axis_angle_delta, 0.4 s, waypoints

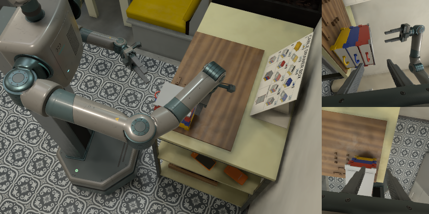R 667 -31 277, -12 3 -99, -19 -98 0, 60. L 374 152 169, 72 -70 4, -3 2 100, 70. Base. Camera 684 -700 1439, -14 47 -87, 98 20 -4

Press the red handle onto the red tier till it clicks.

done
